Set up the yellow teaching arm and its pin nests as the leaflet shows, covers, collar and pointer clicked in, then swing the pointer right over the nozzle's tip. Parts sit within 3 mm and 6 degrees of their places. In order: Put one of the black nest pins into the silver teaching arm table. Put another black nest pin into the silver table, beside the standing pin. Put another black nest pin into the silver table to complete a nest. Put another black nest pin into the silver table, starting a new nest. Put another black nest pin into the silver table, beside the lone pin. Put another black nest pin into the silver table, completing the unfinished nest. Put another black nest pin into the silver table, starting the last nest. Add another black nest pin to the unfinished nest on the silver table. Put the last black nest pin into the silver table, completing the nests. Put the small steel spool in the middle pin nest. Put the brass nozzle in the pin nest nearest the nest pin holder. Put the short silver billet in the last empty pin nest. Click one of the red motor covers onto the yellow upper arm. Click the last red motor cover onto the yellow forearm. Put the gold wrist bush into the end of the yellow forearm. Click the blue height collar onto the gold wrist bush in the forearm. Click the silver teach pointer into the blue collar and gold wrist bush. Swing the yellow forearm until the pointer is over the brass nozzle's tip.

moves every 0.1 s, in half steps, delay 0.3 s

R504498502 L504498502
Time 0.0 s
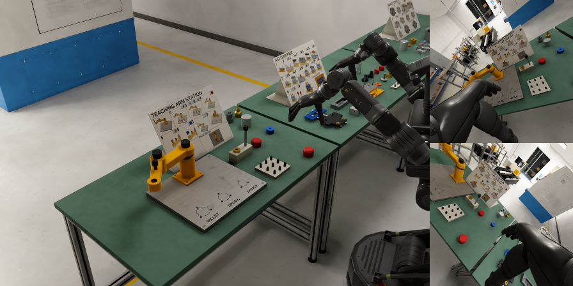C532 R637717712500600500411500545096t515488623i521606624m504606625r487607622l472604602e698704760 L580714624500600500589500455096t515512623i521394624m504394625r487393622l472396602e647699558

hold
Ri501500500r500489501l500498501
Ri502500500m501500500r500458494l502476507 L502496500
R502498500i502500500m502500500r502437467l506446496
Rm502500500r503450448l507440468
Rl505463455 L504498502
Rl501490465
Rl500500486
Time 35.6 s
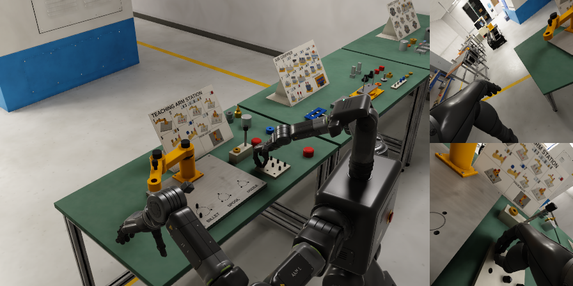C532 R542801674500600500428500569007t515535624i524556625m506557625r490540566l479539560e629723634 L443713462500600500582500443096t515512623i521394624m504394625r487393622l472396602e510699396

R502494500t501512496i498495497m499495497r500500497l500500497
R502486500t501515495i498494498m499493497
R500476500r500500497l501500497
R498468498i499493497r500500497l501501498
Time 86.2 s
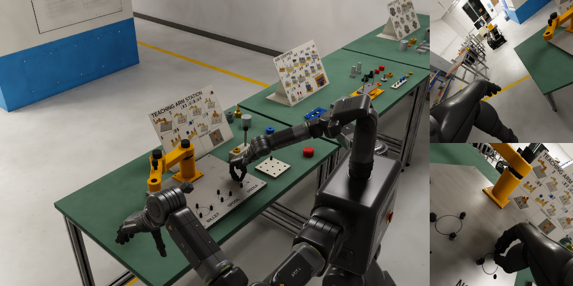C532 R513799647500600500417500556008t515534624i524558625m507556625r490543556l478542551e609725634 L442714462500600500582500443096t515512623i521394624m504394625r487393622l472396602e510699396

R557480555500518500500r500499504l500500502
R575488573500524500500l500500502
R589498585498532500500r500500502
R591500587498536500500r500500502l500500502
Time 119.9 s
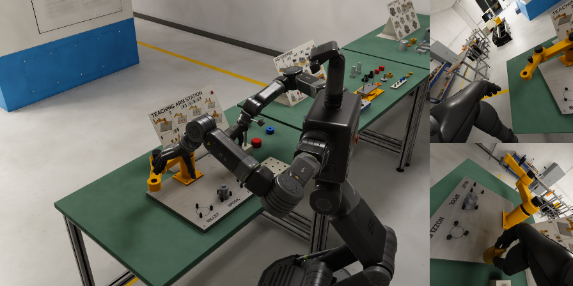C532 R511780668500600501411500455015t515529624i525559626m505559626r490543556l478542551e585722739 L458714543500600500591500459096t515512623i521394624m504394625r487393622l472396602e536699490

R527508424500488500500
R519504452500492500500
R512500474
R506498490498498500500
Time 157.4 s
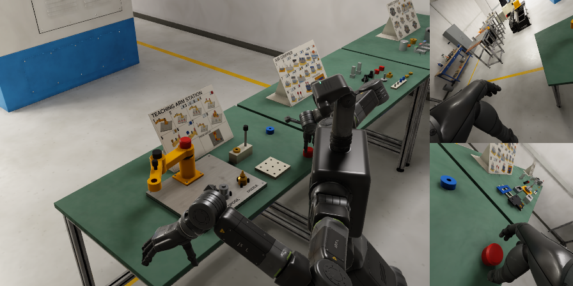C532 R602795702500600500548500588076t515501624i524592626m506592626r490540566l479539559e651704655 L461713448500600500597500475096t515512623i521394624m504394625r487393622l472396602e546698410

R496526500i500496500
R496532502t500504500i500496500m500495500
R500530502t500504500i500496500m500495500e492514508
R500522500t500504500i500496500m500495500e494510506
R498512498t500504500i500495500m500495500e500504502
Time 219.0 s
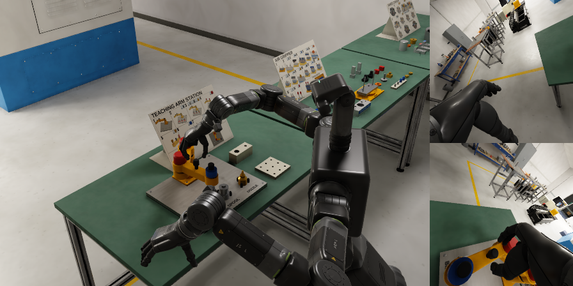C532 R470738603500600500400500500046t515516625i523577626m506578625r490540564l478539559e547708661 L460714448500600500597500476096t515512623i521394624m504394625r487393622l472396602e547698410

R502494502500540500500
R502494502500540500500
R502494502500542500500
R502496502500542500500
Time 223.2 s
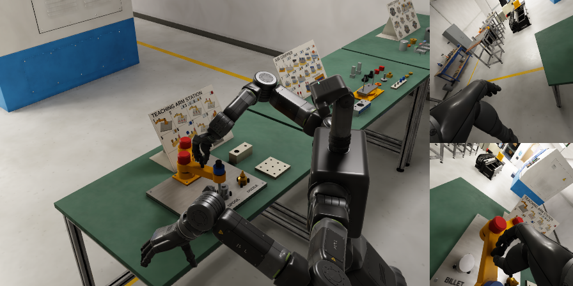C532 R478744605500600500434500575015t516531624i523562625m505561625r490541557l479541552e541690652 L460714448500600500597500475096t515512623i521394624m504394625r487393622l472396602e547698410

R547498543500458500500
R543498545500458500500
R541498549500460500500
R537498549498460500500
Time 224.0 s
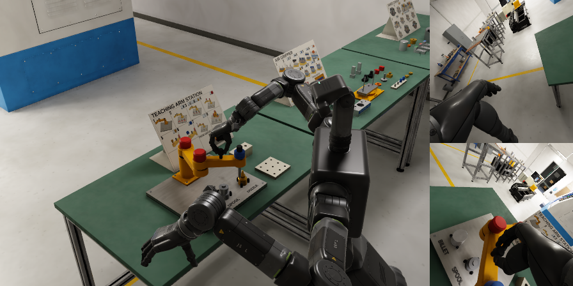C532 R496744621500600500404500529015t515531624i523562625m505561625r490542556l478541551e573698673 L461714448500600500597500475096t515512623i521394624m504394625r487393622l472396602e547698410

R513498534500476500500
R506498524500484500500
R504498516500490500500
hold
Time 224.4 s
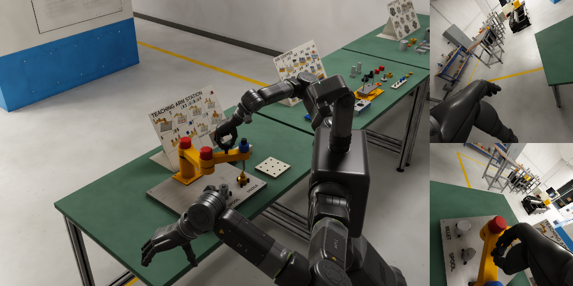C532 R501744629500600500400500505015t515531624i523562625m505561625r490542556l478541551e588704677 L461713448500600500597500475096t515512623i521394624m504394625r487393622l472396602e547698410

hold
hold
R498498504500496500500
R496498508500492500500
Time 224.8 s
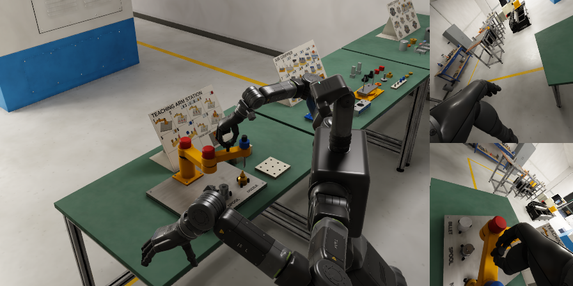C532 R502744632500600500400500496015t515531624i523562625m505561625r490542556l478541551e592705677 L461713448500600500597500475096t515512623i521394624m504394625r487393622l472396602e547698410

R496498510500490500500
R496498512500490500500
R496498510500492500500
R498498508500494500500
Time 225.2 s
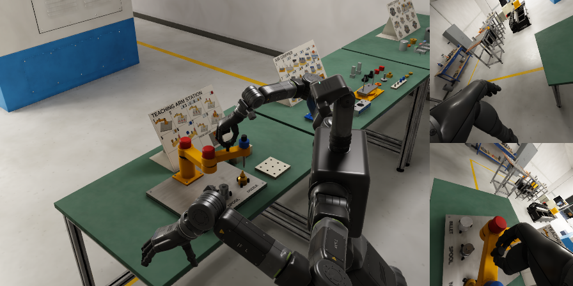C532 R502744633500600500400500493015t515531624i523562625m505561625r490542556l478541551e592706677 L461713448500600500597500475096t515512623i521394624m504394625r487393622l472396602e547698410

hold
hold
hold
R500500500t500515495i499492497m500493497
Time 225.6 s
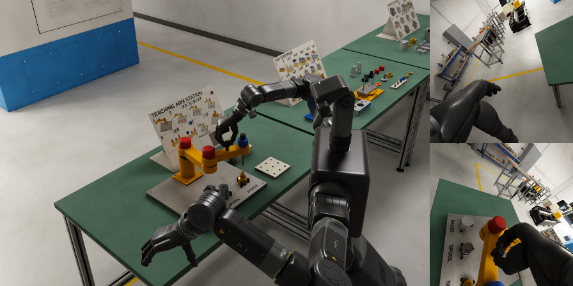C532 R502744634500600500401500488015t515531624i523562625m505561625r490542556l478541551e593706677 L461713448500600500597500475096t515512623i521394624m504394625r487393622l472396602e547698410

Rt501500500i500499500m500499500
Rt500499500i500501500m500501500
Rt500499500i500502500m500502500
Rt500499500i500502500m500502500
Rt500498500i500503500m500503500
R500494500t500492500i500508500m500509500r500500503l500500502
R500486500t500487500i500512500m500513500r500499504l500499503
R500472502t500484500i500516500m501516500r500497505l501498506
R500462502t500488500i500512500m501512500r500499505
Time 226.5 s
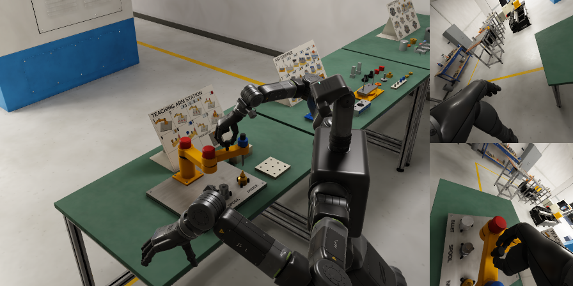C532 R502744634500600500401500488022t515528624i524565626m505564625r490542556l478541551e593706677 L461713448500600500597500475096t515512623i521394624m504394625r487393622l472396602e547698410

R502446506500502500500m501507500r500500504l500500503
R504436514500506500500r500501503l500500502
R512436528500510500500r500500502l500500502
R521446544500514498500r500500502
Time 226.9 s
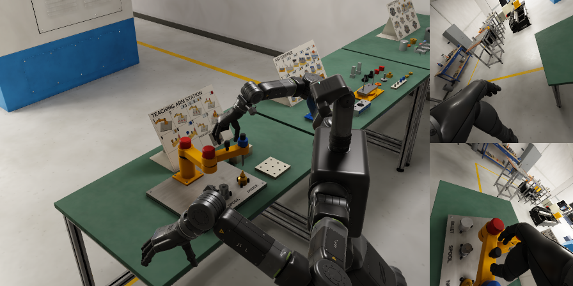C532 R502740634500600500401500488054t515512624i524582626m506581625r490540562l479540556e593705677 L461713448500600500597500475096t515512623i521394624m504394625r487393622l472396602e547698410

R531450562500516498500
R535448571500516500500
R531456564500512500500
R523466550500508500500
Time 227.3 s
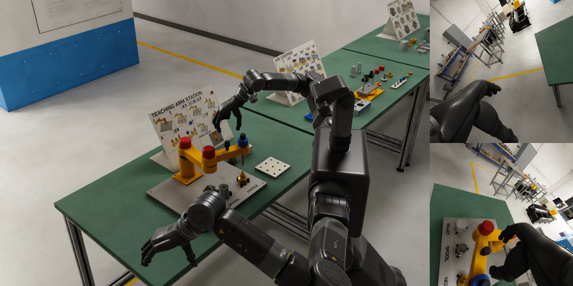C532 R504728639500600500400500494059t515509624i524584626m506584625r491540565l479540559e594703677 L461714448500600500597500475096t515512623i521394624m504394625r487393622l472396602e547698410

R512482528
R504490514500504500500
hold
hold
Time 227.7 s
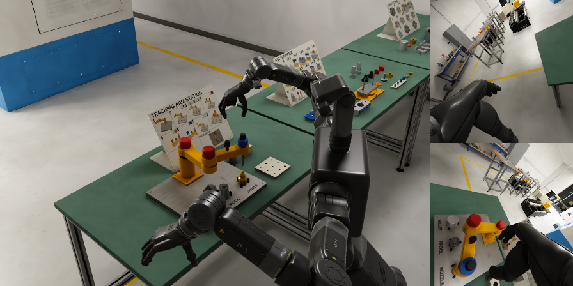C532 R510720651500600500400500502059t515509624i524584626m506584625r490540566l479540559e600705677 L461713448500600500597500475096t515512623i521394624m504394625r487393622l472396602e547698410

hold
hold
hold
R496502500
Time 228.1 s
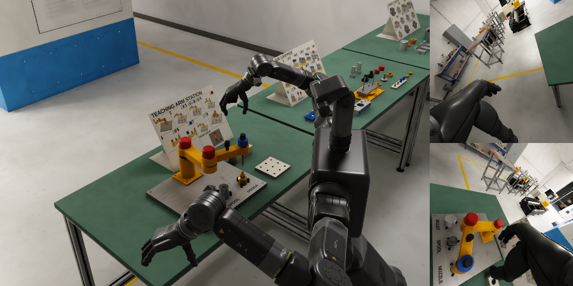C532 R511718652500600500400500504059t515509624i524584626m506584625r490540566l479540559e601705677 L461713448500600500597500475096t515512623i521394624m504394625r487393622l472396602e547698410

hold
hold
hold
hold
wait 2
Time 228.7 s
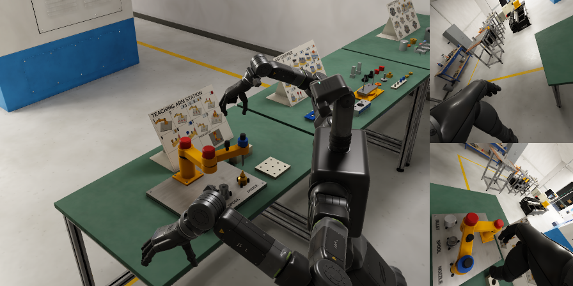C532 R510719652500600500400500504059t515509624i524584626m506584625r490540566l479540559e600705677 L461713448500600500597500475096t515512623i521394624m504394625r487393622l472396602e547698410

hold
hold
hold
hold
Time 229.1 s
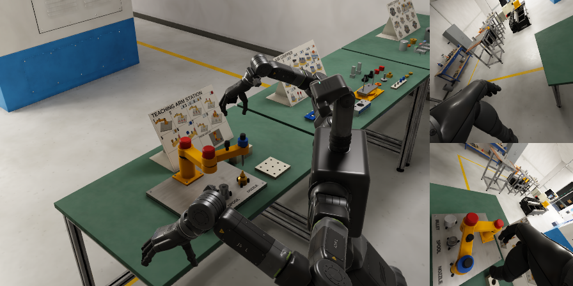C532 R510719652500600500400500504059t515509624i524584626m506584625r490540566l479540559e600705677 L461713448500600500597500475096t515512623i521394624m504394625r487393622l472396602e547698410

hold
hold
hold
hold
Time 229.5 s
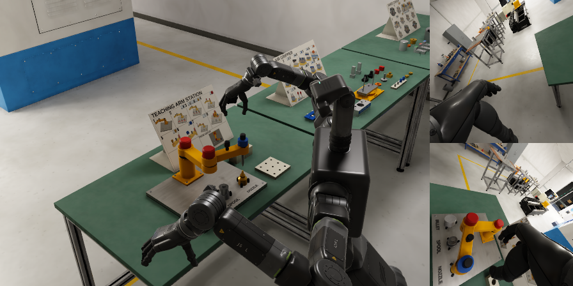C532 R510719652500600500400500504059t515509624i524584626m506584625r490540566l479540559e600705677 L461713448500600500597500475096t515512623i521394624m504394625r487393622l472396602e547698410

done
